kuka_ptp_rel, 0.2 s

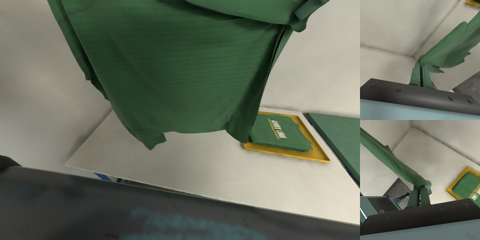R joints 114 37 -49 87 -75 106 -167, 435 -178 626, 28 49 -83, 78 -62 -10, 4. L joints 143 53 -75 88 90 -105 -30, 428 354 719, 71 0 -70, -64 -42 -65, 3. Torso joints 516. Base. Head 9 46. Camera 93 12 643, 69 11 -72, 15 -99 0

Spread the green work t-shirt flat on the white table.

R: PTP_REL {A1 0.11, A2 0.84, A3 0.76, A4 3.34, A5 1.81, A6 0.33, A7 3.37}
R: GRIP(4.8)
L: PTP_REL {A1 0.45, A2 1.85, A3 1.49, A4 1.27, A5 2.39, A6 -1.60, A7 0.84}
L: GRIP(4.4)
